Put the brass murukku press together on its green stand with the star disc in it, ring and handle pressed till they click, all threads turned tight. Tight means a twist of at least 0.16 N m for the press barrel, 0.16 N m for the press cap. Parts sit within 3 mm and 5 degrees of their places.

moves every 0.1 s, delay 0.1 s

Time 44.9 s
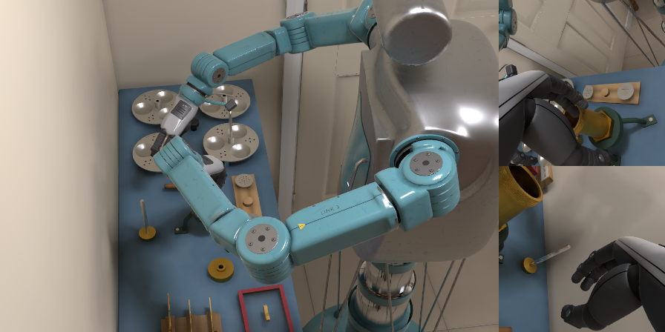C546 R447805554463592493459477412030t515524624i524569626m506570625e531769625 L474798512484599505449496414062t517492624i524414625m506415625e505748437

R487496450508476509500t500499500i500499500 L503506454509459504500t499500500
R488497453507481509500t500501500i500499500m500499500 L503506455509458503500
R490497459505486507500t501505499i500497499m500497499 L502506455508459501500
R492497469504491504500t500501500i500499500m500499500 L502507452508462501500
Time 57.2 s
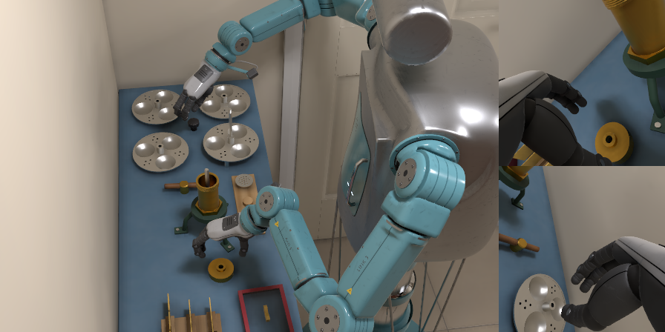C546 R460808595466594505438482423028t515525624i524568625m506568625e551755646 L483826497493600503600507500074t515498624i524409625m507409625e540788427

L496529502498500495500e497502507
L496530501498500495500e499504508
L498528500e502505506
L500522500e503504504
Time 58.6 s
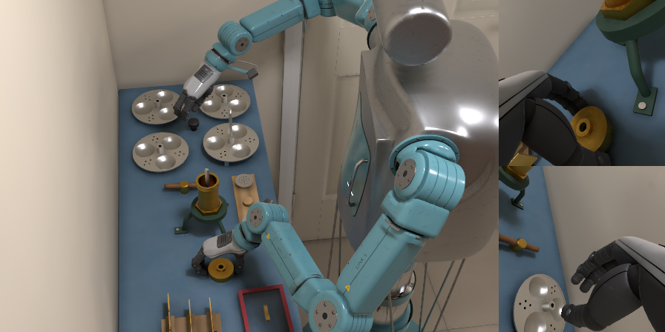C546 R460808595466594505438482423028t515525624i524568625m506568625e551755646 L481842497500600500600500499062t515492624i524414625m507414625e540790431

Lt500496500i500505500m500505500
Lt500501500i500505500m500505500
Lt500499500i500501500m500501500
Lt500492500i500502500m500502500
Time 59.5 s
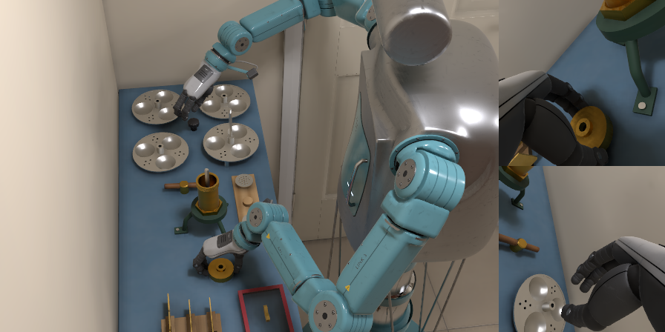C546 R460808595466594505438482423028t515525624i524568625m506568625e551755646 L482842497500600500600500499052t515487624i524419625m506419625e540790431

L500459500
L500450500500501500500
L500445500e481486498
L499444503500502499500e477484502
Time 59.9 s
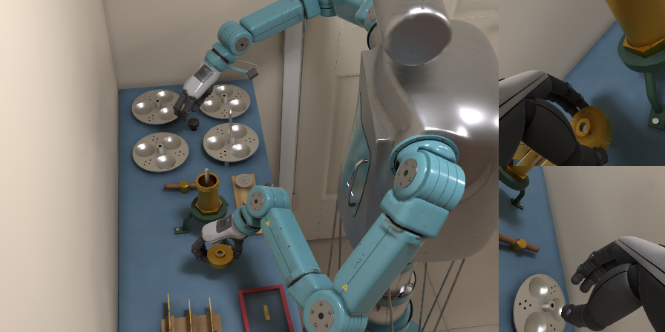C546 R460808595466594505438482423028t515525624i524568625m506568625e551755646 L481826497500600500600500499052t515487624i524420625m507420625e537788430

L498443507500503499500e475484508
L496446516500503500500e472485519
L494452527500504500500
L491460537500504500500
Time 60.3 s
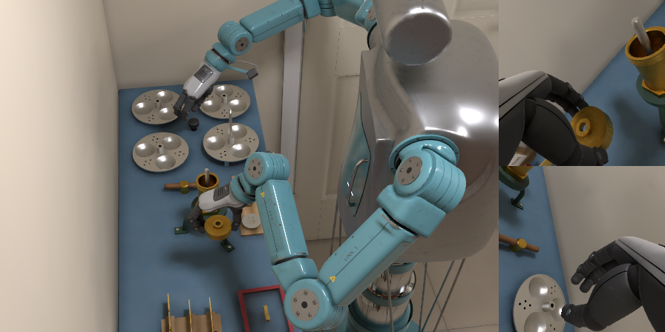C546 R460808595466594505438482423028t515525624i524568625m506568625e551755646 L481803500500600500600500495052t515487624i524420625m507420625e527781433

L489469545500503500500
L489476549500502500500e471474541
L489482548e470464533
L491490538500501500500e476466523
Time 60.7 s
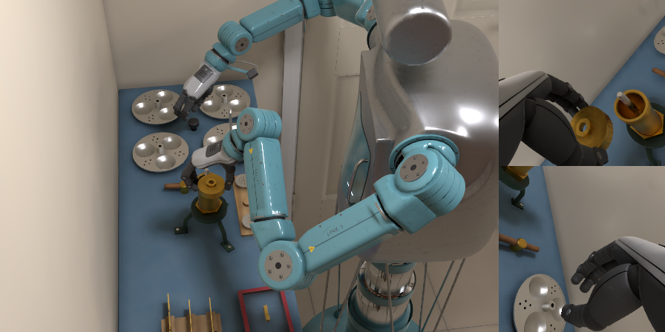C546 R460808595466594505438482423028t515525624i524568625m506568625e551755646 L478790515500600500600500491052t515487624i524420625m507420625e515774451

L494499526e486477513
L496503514501501500500e493487505
hold
L500501501
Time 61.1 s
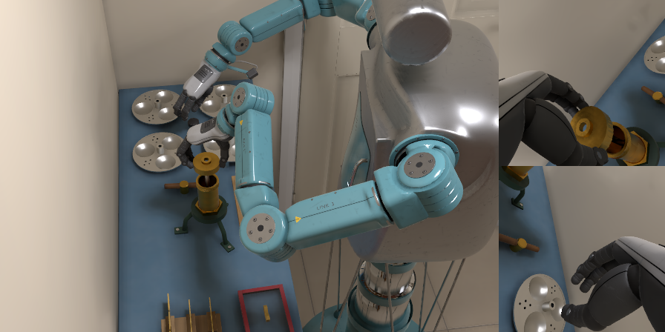C546 R460808595466594505438482423028t515525624i524568625m506568625e551755646 L474787530501600500599499490052t515487624i524420625m507420625e507763458

hold
hold
L501503500e499499498
L501508500e499498496
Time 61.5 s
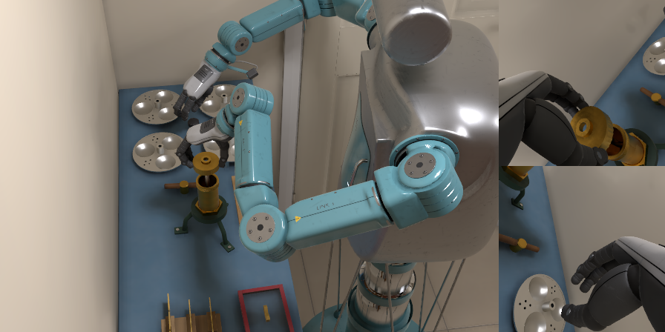C546 R460808595466594505438482423028t515525624i524568625m506568625e551755646 L474788530500600500599500489052t515487624i524420625m507420625e507763458

L501514500e499498495
L500519500e501502495
L500522500e504507496
L500521500e505509497
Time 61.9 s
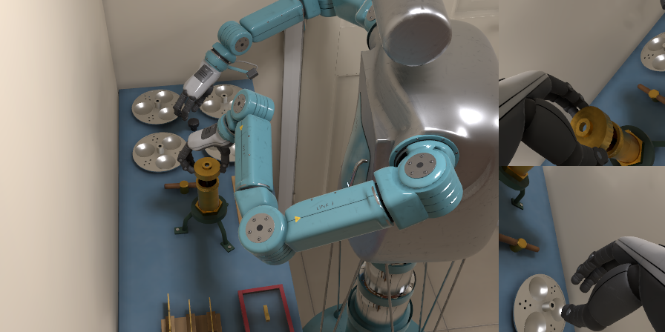C546 R460808595466594505438482423028t515525624i524568625m506568625e551755646 L475793530500600500599500489052t515487624i524420625m507420625e507762456

L501518500e504508498
L500512500
L500506500
hold
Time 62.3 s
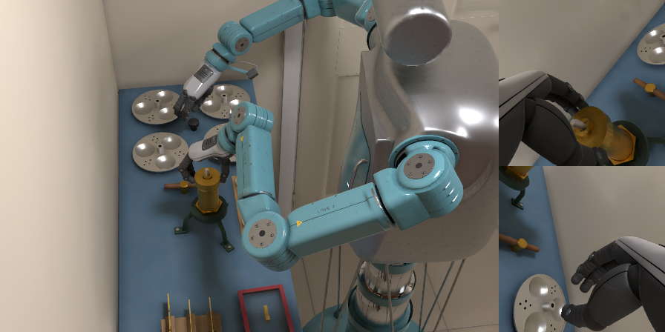C546 R460808595466594505438482423028t515525624i524568625m506568625e551755646 L474801530500600500599500489052t515487624i524420625m507420625e509766455

R500500500
L501502501500500500500
hold
hold
L501501500500508500500
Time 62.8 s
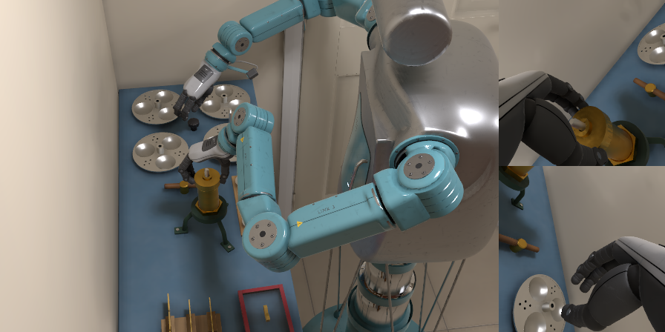C546 R460808595466594505438482423028t515525624i524568625m506568625e551755646 L474801530500600500599500489052t515487624i524420625m506420625e509766455

L501501500500518500500
L501502500500535500500
L501502500500549499500
L501501500500557499500
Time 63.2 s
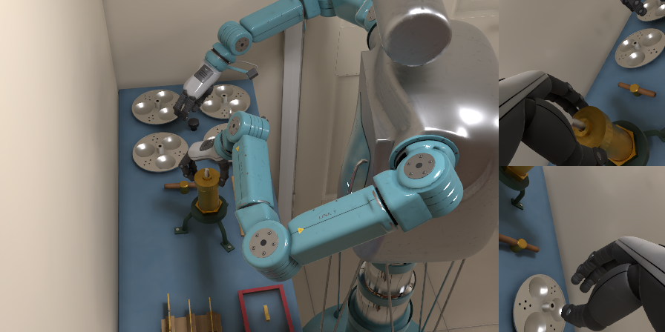C546 R460808595466594505438482423028t515525624i524568625m506568625e551755646 L474801530500600500590500456052t515487624i524420625m506420625e509765449

L501502500500558499500e495475477
L501501500500554500500
L500501499501550500500
L500501499501549499500
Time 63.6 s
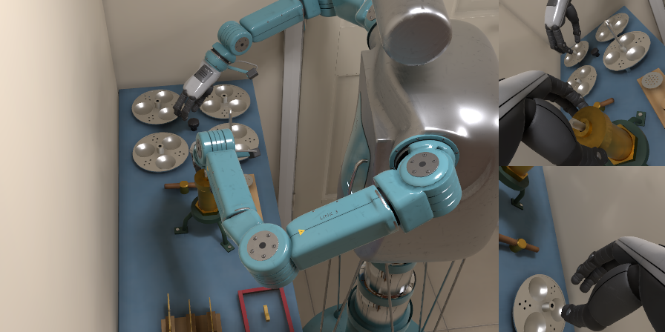C546 R460808595466594505438482423028t515525624i524568625m506568625e551755646 L474801530500600499532499405052t515487624i524420625m506420625e507756440

L500501499500550499500
L500500500500548500500e491492534
L500500500500542500500
L500500500500532500500
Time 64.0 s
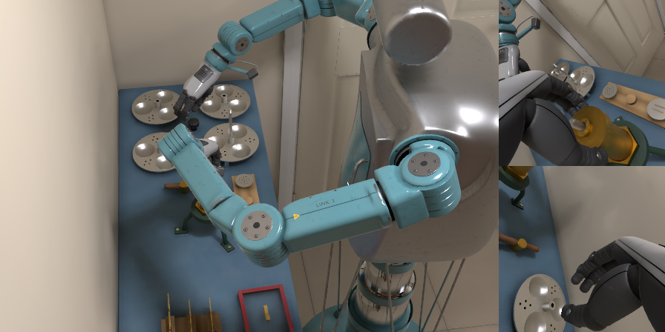C546 R460808595466594505438482423028t515525624i524568625m506568625e551755646 L474801530500600500465500406052t515487624i524420625m506420625e504753449

L501500500500517500500
hold
hold
hold
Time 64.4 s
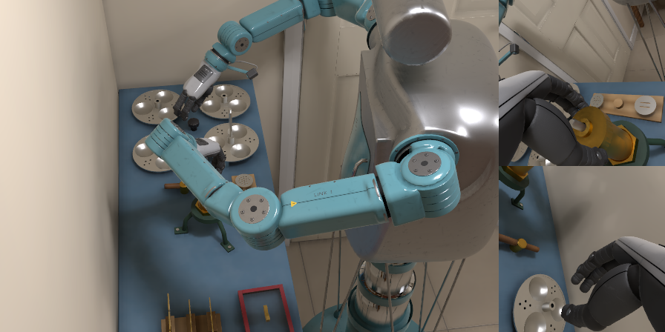C546 R460808595466594505438482423028t515525624i524568625m506568625e551755646 L474801530500600500445500416052t515487624i524420625m506420625e503752457

Lt501486498i500507499m500507499
L500500501t500494500i500503500m500503500
L498500510500499500500t500501500i500499500m500499500
L495499521501497500500t500501500
L494499530501495500500t499500500i500497500m500497500
